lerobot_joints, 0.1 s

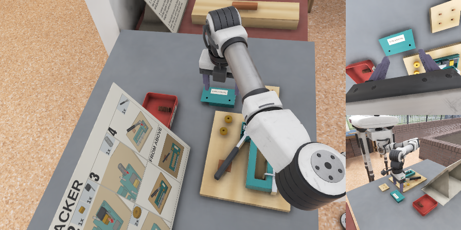R joints -35 106 85 92 74 94 29, 761 -120 79, 0 0 -100, -100 -4 0, 74. Torso joints 533. Base. Camera 639 393 741, 28 -49 -83, -94 -33 -13
{"j1.pos": -34.6, "j2.pos": 105.8, "j3.pos": 84.8, "j4.pos": 91.7, "j5.pos": 74.1, "j6.pos": 94.4, "j7.pos": 29.3, "grip.pos": 67, "t1.pos": 533.4, "forward.pos": 0.0, "left.pos": 0.0, "turn_left.pos": 0.0}

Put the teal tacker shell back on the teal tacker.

{"j1.pos": -31.2, "j2.pos": 104.8, "j3.pos": 86.9, "j4.pos": 88.9, "j5.pos": 75.6, "j6.pos": 92.7, "j7.pos": 25.9, "grip.pos": 97, "t1.pos": 533.3, "forward.pos": 0.0, "left.pos": 0.0, "turn_left.pos": 0.0}
